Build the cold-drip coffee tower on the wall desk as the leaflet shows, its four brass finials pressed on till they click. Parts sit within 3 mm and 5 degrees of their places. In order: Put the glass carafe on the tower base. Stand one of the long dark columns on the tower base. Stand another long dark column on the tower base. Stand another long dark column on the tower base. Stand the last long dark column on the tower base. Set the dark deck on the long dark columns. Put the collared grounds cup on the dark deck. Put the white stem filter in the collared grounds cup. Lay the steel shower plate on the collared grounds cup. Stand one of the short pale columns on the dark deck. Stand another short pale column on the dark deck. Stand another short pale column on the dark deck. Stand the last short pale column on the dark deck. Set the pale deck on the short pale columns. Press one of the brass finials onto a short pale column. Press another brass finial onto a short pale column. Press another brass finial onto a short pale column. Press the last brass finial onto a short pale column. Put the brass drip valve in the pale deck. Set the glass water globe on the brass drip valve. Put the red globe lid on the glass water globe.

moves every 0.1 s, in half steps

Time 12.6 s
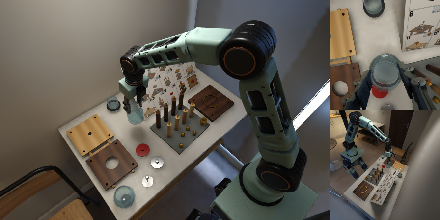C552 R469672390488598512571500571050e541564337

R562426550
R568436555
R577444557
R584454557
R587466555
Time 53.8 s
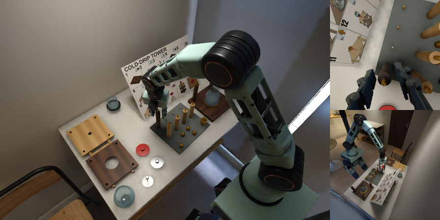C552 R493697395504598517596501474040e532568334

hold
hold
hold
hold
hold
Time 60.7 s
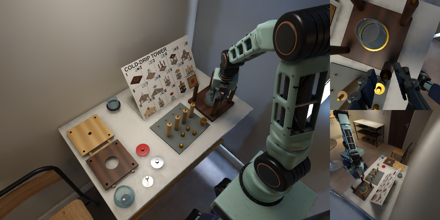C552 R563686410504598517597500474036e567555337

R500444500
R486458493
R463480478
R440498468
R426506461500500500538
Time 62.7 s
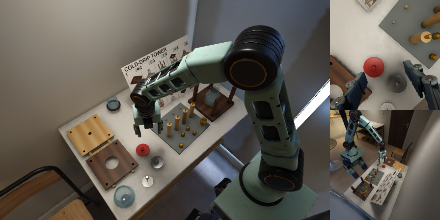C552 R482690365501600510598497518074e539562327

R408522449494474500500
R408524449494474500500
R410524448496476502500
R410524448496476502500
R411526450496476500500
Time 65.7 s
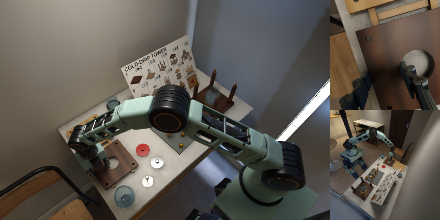C552 R431720336499600500576501565054e503599327

hold
hold
hold
R501486502
R503472501
R511462506
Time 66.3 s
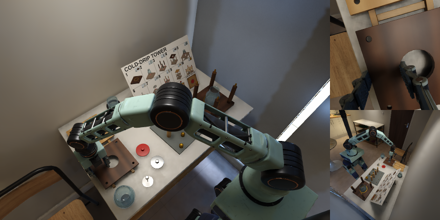C552 R431717336499600500576501565054e504597327

R523460514
R540456523499500498500
R551450531
R564444536
R573442541
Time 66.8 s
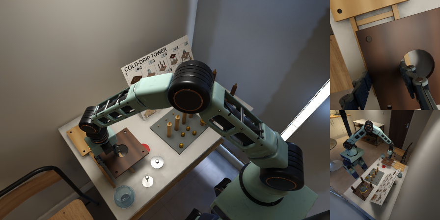C552 R444703344499600500576501565054e514583330

R576442544
R579444546
R582448547
R584450548
R582454548
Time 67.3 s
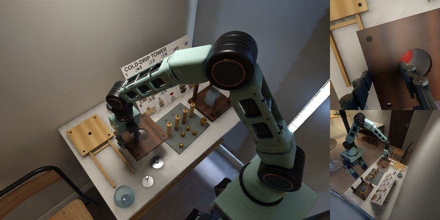C552 R467688357498600500576501565054e533567333

R582456548
R585458550
R588460553501500497500
R588464551
R587468549
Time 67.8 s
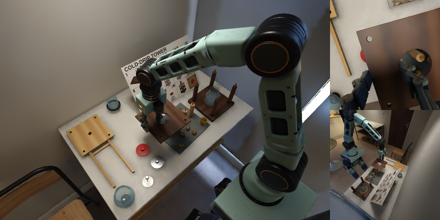C552 R490678370499600500576501565054e550558332

R590472552500502496500
R591474554
R591478554
R593482553
R593486553
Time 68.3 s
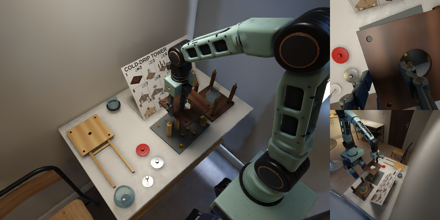C552 R515671385499600499577501564054e563553330

R590490552
R591494554
R591498554
R582506548
R571510542
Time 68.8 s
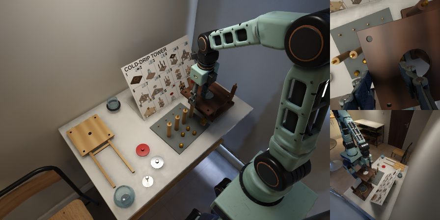C552 R539672398499600499577501564054e569553332

R551512531
R534512519
R516508508
R505504502501500497500
hold
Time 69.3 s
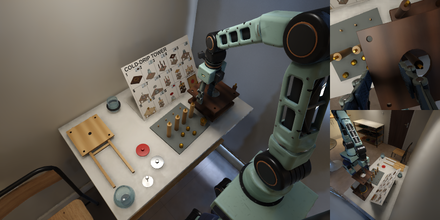C552 R545674402500600500577500564054e570553335

hold
R508498520
R518500544502500499500
R528504569
R531508576502500499500
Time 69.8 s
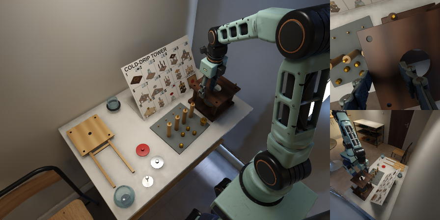C552 R548674411501600500577500564054e569556340

R529510570
R522510554504500498500
R515506537
R510504524
R505502513
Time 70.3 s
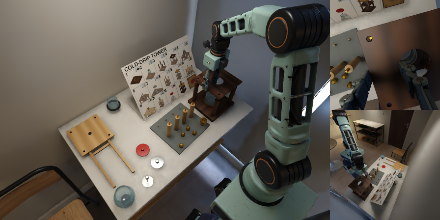C552 R554677425501600501577499564054e568560350

hold
hold
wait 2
R500500500
R500504500
R500508500
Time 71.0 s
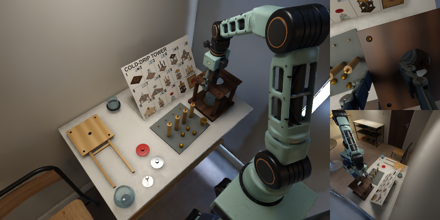C552 R554677425501600501577498564054e568561351

R500510500
R500510500
R500510500
R500508500
R500508500
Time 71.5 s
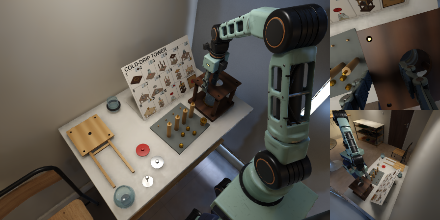C552 R554680425501600501577498564054e568561352

R500510500
R500510500
R500508500
R500508500
R500508500
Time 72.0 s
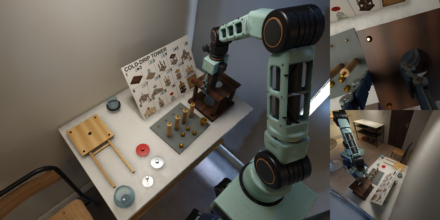C552 R554683425501600501577498564054e568562353

R500508500
R500506500
R500504500
R500504500
hold
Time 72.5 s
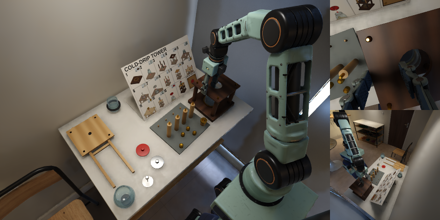C552 R554685425501600501577498564054e567563354

R500502500
R500504500
R500506500
R500500500
hold
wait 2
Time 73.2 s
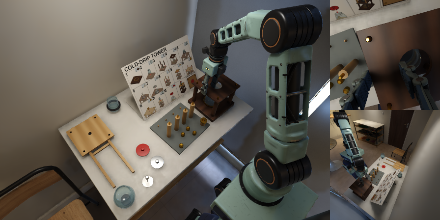C552 R554685425501600501577498564054e567563354

hold
hold
R500500500500500500514
hold
hold
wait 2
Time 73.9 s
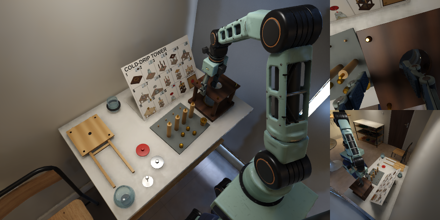C552 R554685425501600501576498564069e567563354

R500496500
R500488500
R500480500
R500474500
R493474488
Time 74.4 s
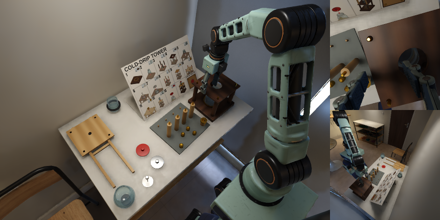C552 R554681425501600502577498564069e568562352

R481478473501500502500
R467480455503502503500
R456480445503504503511
R439478436504502505500
R426480429504502505500
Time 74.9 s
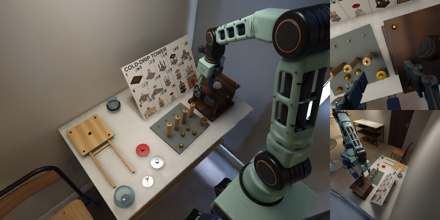C552 R544675412498600505578498563078e568556340

R417482428504504505500
R411486430504504505500
R408490438504504505500
R403492447504504505500
R398498457505502507500
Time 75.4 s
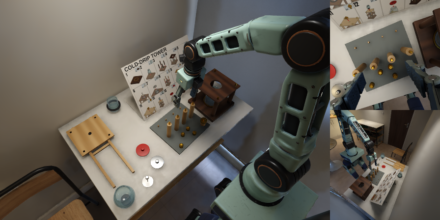C552 R520671395495599510580498560080e566552329

R392502464505502507500
R392508475504504505500
R388510485507504506500
R390516500507504506500
R392520510505504507500
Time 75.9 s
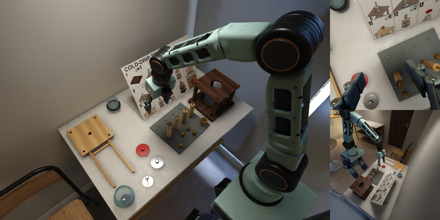C552 R490674389491598516582498557080e553556332

R394526522505502507500
R396528532507502506500
R402530540507504506500
R405534547507504506500
R411536556507504506500
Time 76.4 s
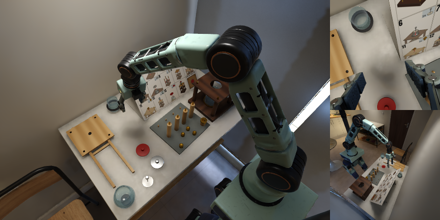C552 R462682398488597521584498554080e533570340

R415538563507502508500
R422540568507502508500
R428542573507504506500
R436540571507504506500
R447538567507502506500
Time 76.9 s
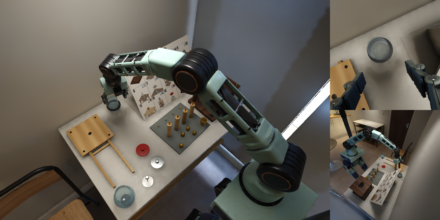C552 R440693415485595526586499551080e518592350

R460530555507502506500
R475524540
R488514524
hold
hold
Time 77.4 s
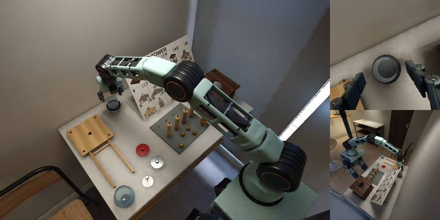C552 R434698424483594529587500550080e513604355

hold
R496514502
R493528503
R493542505
R495546509503500501500
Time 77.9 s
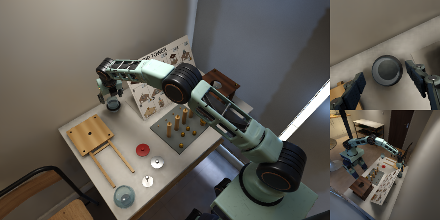C552 R433704424483594529587500550080e512607356

R497540508
R497526503
R498516501
R500508500
R500504500
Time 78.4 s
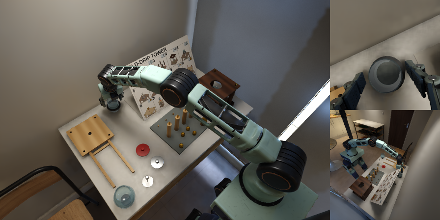C552 R432711425483594530587500550080e510612356

hold
hold
R500500500500500500466
hold
hold
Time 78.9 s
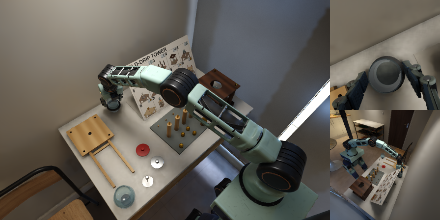C552 R432711425483594530587500550064e510612356

hold
hold
hold
R500498500
R500486500
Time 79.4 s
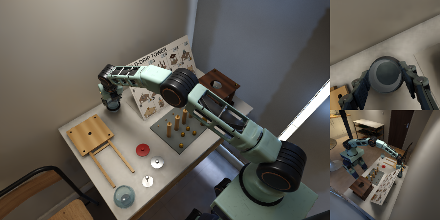C552 R432710425483594530587500550056e510612356

R502470499
R505460496500504500500
R510456487499506498500
R522450474499508498500
R538444461500510500500
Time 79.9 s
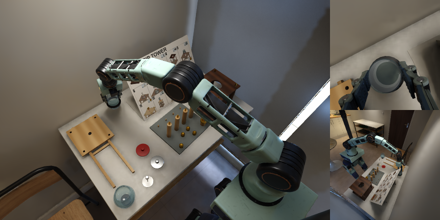C552 R436699421484594531589500546056e512602353

R555444449500510500500
R567448442497512499500
R575452441497514499500
R581456443499512498500
R586460446499512498500
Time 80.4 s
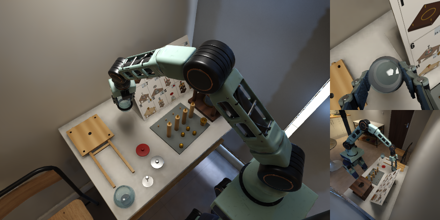C552 R455685406487594533593501536056e524577339

R588462451497514499500
R592466456497514497500
R595468463498514496500
R596470470499514498500
R599470477499514498500
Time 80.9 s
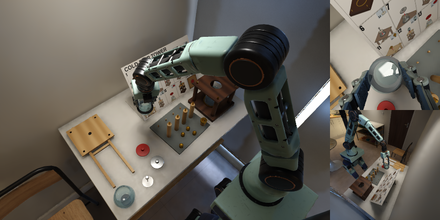C552 R481676395491594534597501524056e541560327

R602472484499512498500
R605472492499512498500
R607474502499514498500
R608476510498514496500
R604478518499514498500
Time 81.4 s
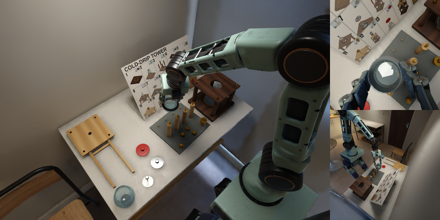C552 R510669395496594534599500512056e560552320

R601478526499514498500
R601480535499514498500
R599484542499512498500
R598486549499510498500
R593488553499508498500
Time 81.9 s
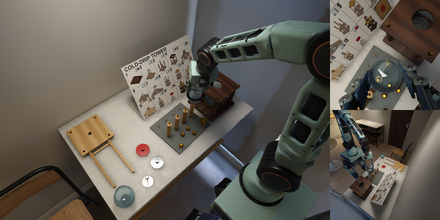C552 R537664406499594533600500501056e572550318

R588490561
R584494567502502499500
R581498573
R575500573
R566506572
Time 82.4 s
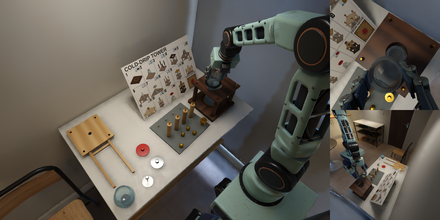C552 R559664425499594533600501500056e570551326

R554512564
R536518546
R519520525
R506512510
hold
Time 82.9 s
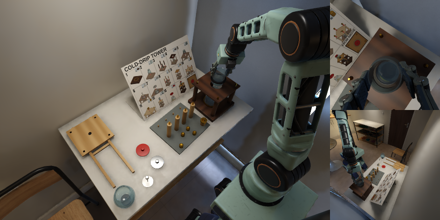C552 R566668434500594534600500500056e568554336

R500500500
hold
hold
R498504501
R498508501
R498510501
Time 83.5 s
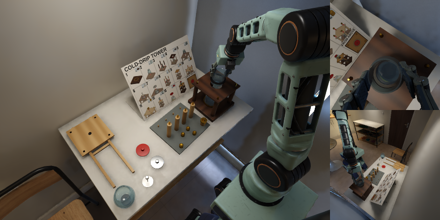C552 R565669434500594534600500500056e567554337

R500510500
R500510500
R499510498
R499510498
R500510500
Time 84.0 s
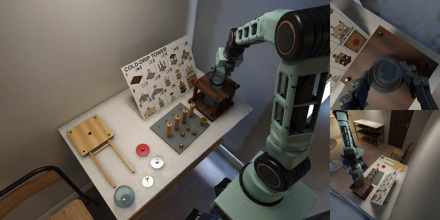C552 R565672434500594534600500500056e567555338

R500510500
R500510500
R500510500
R500510500
R500510500
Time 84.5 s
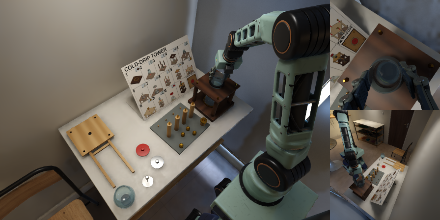C552 R565675434500594534600500500056e566556340

R500508500
R500508500
R500510500
R500510500
R500506500
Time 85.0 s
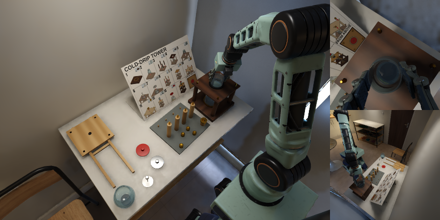C552 R565677434500594534600500500056e566557341

R500504500
R500504500
R500504500
R499506498
hold
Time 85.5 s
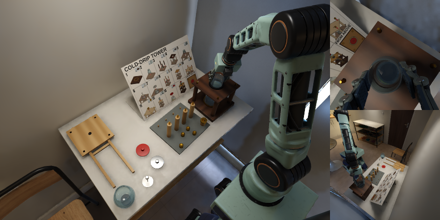C552 R565678434500594535600500500056e566557342

R500500500500500500500
hold
hold
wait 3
R500500500498500501517
hold
